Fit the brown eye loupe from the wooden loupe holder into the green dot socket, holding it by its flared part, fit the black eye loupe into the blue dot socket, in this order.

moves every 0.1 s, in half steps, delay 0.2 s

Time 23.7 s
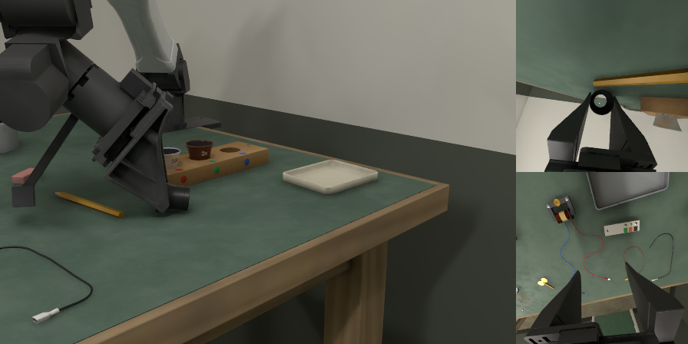C516 R401535363501600500575499566075 L471560416573568508488501599036

L500452547490506554500
L504454561490506560500
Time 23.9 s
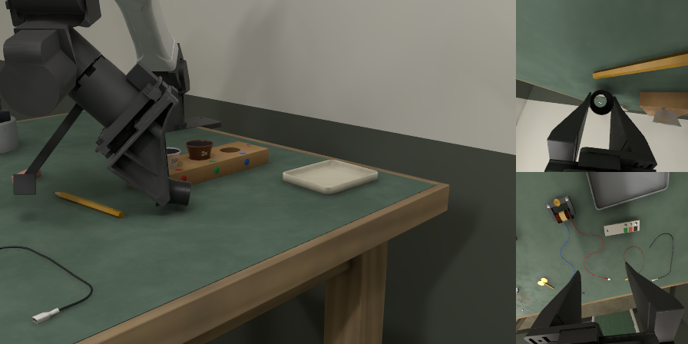C516 R401535363501600500575499566075 L472557418568573507488502599036

L506464567488508561500
L506476570488508561500
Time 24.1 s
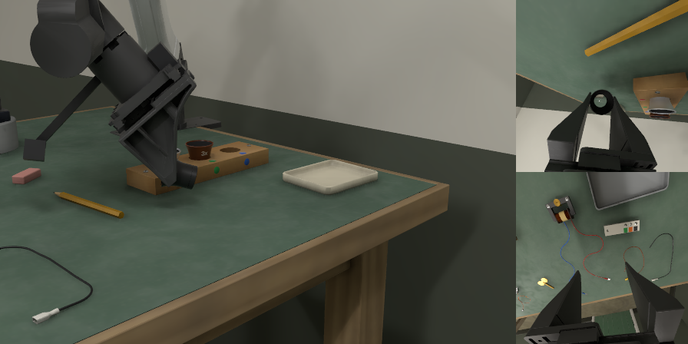C516 R401535363501600500575499566075 L474553423558581506487502599036

L506486570487510563500
L506492570486510561500
